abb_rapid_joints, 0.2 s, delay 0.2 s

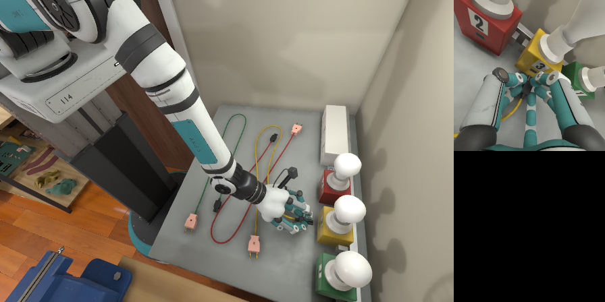R joints 0 75 89 -14 -38 113, 755 45 50, 78 16 -60, 1 -97 -24, 24, tips 0 -21 145, 15 -5 143, 10 14 143, -9 20 145, -18 -10 145. Torso joints 864. Camera 743 -192 633, -40 48 -78, 86 48 -15
MoveAbsJ [-0.5,75.4,89.1,-14.4,-37.8,112.6], vmax, fine, tool0;
g_MoveTo 24.2;
Set_thumb [0.0,-21.1,144.6];
Set_index [14.8,-4.9,143.0];
Set_middle [10.0,14.0,143.4];
Set_ring [-9.0,20.0,145.2];
Set_little [-18.2,-10.4,145.0];
Set_torso [863.8];

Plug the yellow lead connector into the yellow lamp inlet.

MoveAbsJ [-0.8,76.6,85.7,-14.8,-35.6,113.4], vmax, fine, tool0;
g_MoveTo 20.5;
Set_thumb [0.0,-21.0,144.6];
Set_index [15.0,-5.1,143.0];
Set_middle [10.6,14.3,143.2];
Set_ring [-9.6,13.8,143.5];
Set_little [-15.3,-4.8,143.0];
